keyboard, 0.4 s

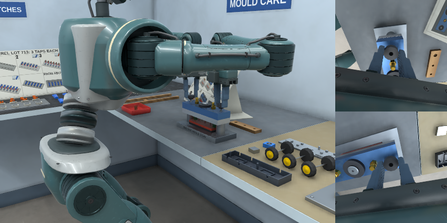R 182 265 1062, 0 100 0, 50 0 -87, 29. L 88 266 1214, 0 100 0, 98 0 21, 28. Base. Camera 1178, 0 27 96, 100 2 0

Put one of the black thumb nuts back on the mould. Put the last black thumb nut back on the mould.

R> f7 e12 x27 L> f7 e12 x28
